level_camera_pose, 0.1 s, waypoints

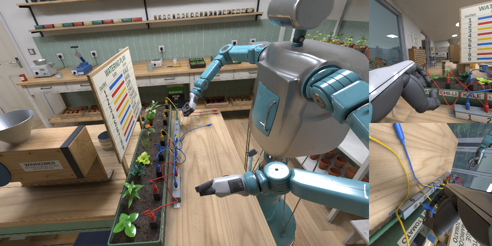R -51 550 975, -79 61 2, 13 19 -97, 1, tips 18 35 106, 19 57 108, 7 45 62. L 26 481 364, -64 65 41, 74 41 53, 12, tips 17 -28 106, 17 -66 108, 6 -44 74. Base. Camera 652, -4 54 84, 100 7 0
R487638494421561502513519403001t500500500i500500500m500500500 L507620341436565541574541553012t500500500i500500500m500500500 B500500500

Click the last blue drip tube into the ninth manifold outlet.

R483638491415552505503514401000t502517489i504482488m500500499 Lt500501500m500500499
